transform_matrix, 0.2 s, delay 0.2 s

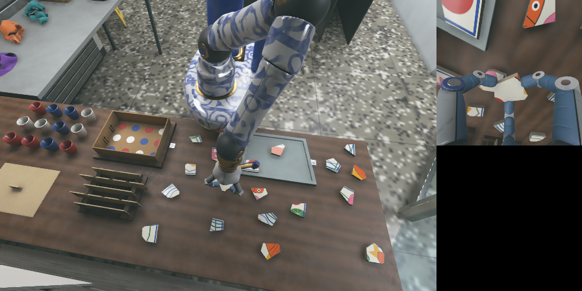R 402 89 44, 0 -2 -100, 99 -17 1, 43, tips 0 -30 133, 25 14 132, -26 15 132. Base. Camera 684 108 753, -52 -8 -85, -15 99 0
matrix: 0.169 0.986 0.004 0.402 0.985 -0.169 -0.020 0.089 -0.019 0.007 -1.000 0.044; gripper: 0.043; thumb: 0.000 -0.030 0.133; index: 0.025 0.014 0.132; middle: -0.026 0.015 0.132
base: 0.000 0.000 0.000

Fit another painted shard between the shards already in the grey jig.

matrix: -0.323 0.946 -0.005 0.339 0.946 0.323 -0.017 0.150 -0.014 -0.010 -1.000 0.045; gripper: 0.028; thumb: 0.000 -0.022 0.129; index: 0.014 0.009 0.127; middle: -0.013 0.008 0.125
